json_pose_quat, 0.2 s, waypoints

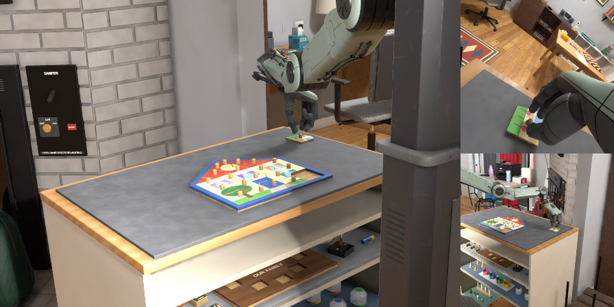R 764 -345 56, 0 0 -100, 2 -100 0, 19, tips 19 37 149, 31 75 151, 9 75 150, -13 48 80. Base. Camera -801 851 615, 82 -48 -31, -52 -85 -5
{"arm": {"position": [0.764, -0.345, 0.056], "rotation": [0.001, -1.000, -0.009, 0.001], "gripper": 0.019, "thumb": [0.019, 0.037, 0.149], "index": [0.031, 0.075, 0.151], "middle": [0.009, 0.075, 0.150], "ring": [-0.013, 0.048, 0.080]}, "base": [0.000, 0.000, 0.000]}

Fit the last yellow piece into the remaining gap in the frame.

{"arm": {"rotation": [0.001, -1.000, -0.009, 0.002], "ring": [-0.013, 0.049, 0.079]}}
